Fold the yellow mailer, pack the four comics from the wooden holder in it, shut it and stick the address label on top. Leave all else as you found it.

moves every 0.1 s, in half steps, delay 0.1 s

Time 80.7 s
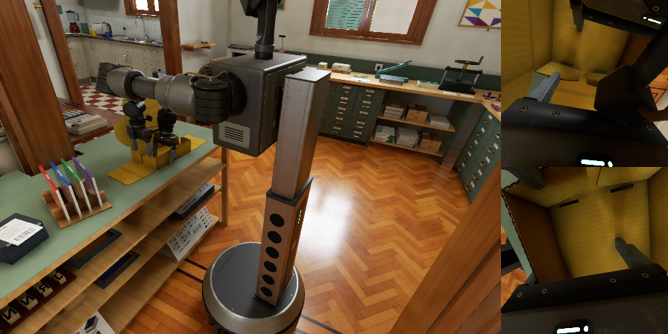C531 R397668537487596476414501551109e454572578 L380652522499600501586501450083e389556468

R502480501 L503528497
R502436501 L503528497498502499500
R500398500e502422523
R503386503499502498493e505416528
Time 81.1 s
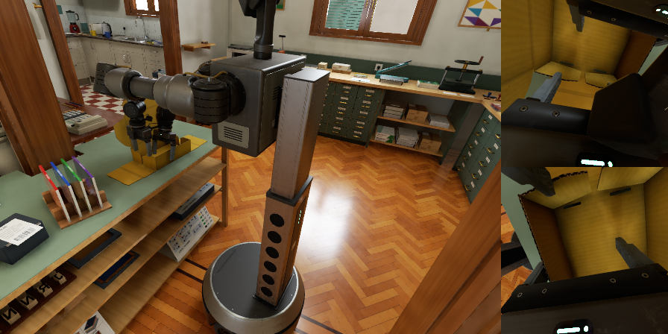C531 R398659537489596474414504551110e454565581 L380652522499600500586501449083e389556468

R513404520499512496500
R521428543502524494484
R534460574503540490500
R545482593503552488485
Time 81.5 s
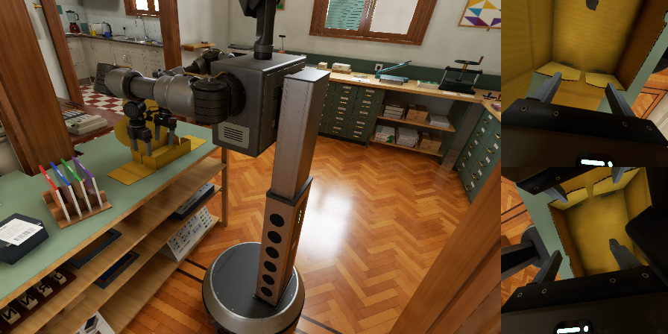C531 R402644543488597477422506562089e459555590 L380652522499600500586501449083e389556468

R552496606504560487500
R553500610504562487485e556496574
R553502610506562487500e557496565
R553502610506562487485e558496560
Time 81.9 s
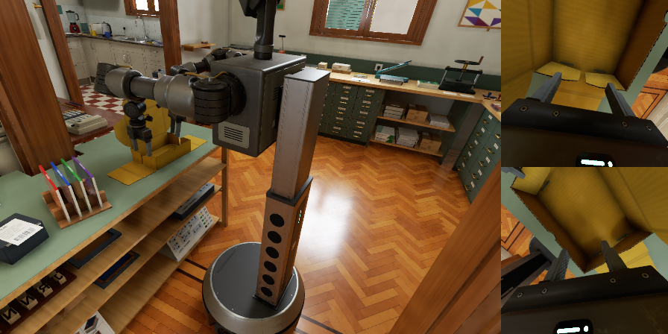C531 R412643563488598484453508588060e470555603 L380652522499600500586501449083e389556468

R553502608506562487500e558496553
R553504608505562489485e558494551
R553510608506562487500
R552516604506562487486
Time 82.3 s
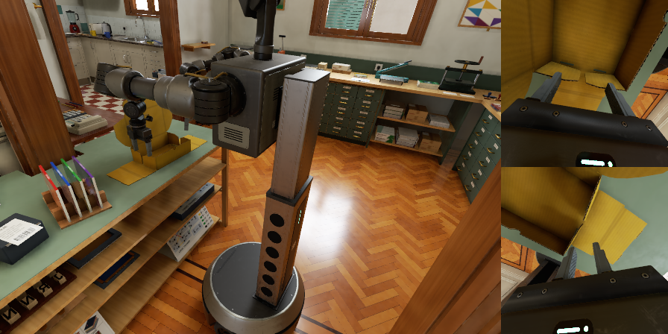C531 R422643583490599492492507599031e480554613 L380652522499600500586501449083e389556468

R551536599506562487500
R547554594505562489489
R544568589506562487500
R540570582505558489495
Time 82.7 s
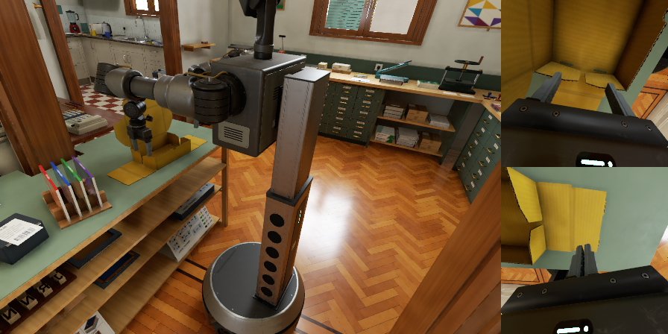C531 R432651601496600498532503595002e488560618 L380652522499600500586501449083e389556468

R530554558505542491500
R516532533504524495500
R503512513
hold
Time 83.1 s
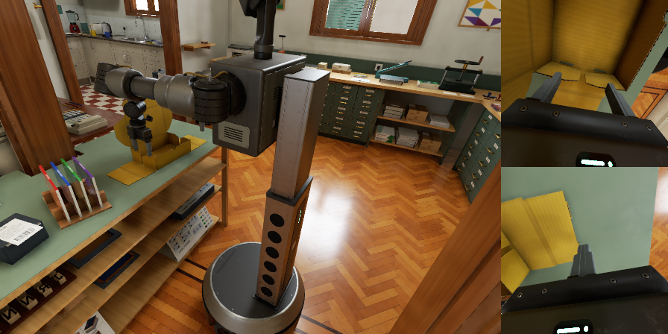C531 R437658609500600500551500586000e490564619 L380652522499600500586501449083e389556468

R496502501500500500500
hold
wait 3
R494504500
hold
